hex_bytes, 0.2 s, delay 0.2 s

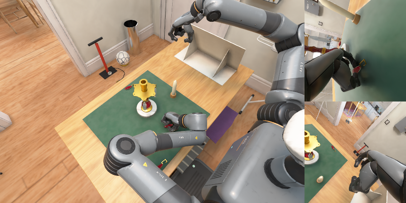R 123 421 601, 11 99 -4, -81 11 57, 16, tips 17 23 107, 26 69 109, 6 44 74, -13 40 66. L 56 745 309, -44 86 -24, 47 -1 -88, 5, tips 17 -30 107, 25 -59 108, 6 -44 71, -13 -40 63. Camera 762, -3 84 54, 100 3 0

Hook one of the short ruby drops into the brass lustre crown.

800800800800800800D488008008008008008008008008008008008007DB7FD7B3800800800FFF8008008008008008008008007F37FF8007DD
